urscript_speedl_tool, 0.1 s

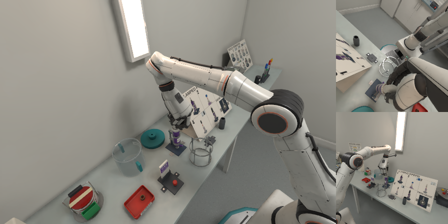R -5 494 567, -27 95 18, 78 33 -54, 22, tips 21 45 176, 34 87 177, 9 89 178, -14 62 79, -31 59 72. Base. Camera 702, -5 60 79, 100 9 0

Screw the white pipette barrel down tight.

speedl(in_tool([0.000, 0.000, 0.000, -0.01, -0.03, -0.12]), a=5)
rq_move(241)
set_thumb([-0.011, -0.140, 0.050])
set_index([0.018, 0.065, 0.019])
set_middle([0.009, 0.075, 0.035])
set_ring([0.000, 0.000, 0.000])
set_little([0.000, 0.000, 0.000])
set_base([0.000, 0.000, 0.00])
